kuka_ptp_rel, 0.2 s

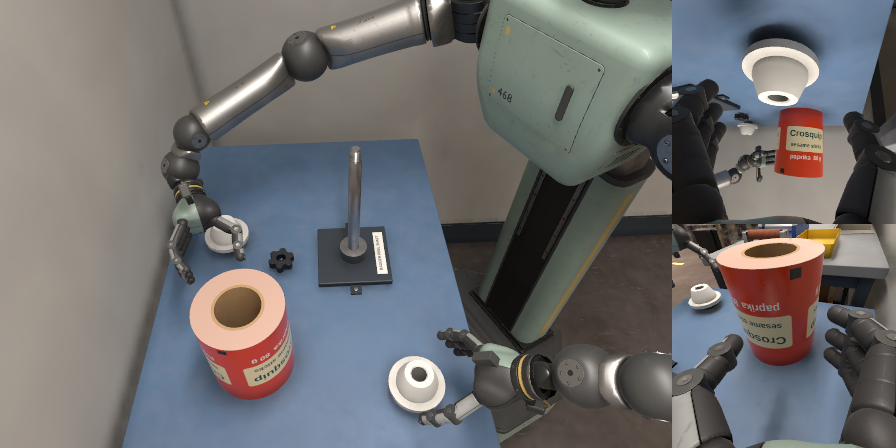R joints 71 32 -89 42 -36 69 126, 692 -133 145, 5 97 -24, 100 -5 1, 81, tips 0 -50 145, 23 48 146, 0 48 146, -23 48 147. L joints -12 62 5 129 -61 -9 -28, 432 235 100, 38 -55 -74, 80 60 -3, 120, tips 0 69 145, 23 -68 147, 0 -68 147, -23 -68 147. Torso joints 659. Base. Camera 720 438 818, -30 -60 -74, -89 46 -1

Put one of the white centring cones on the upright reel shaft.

R: GRIP(81.2)
L: PTP_REL {A1 -0.01, A2 -0.25, A3 -0.38, A4 -0.28, A5 0.21, A6 -0.23, A7 -0.48}
L: GRIP(120.3)
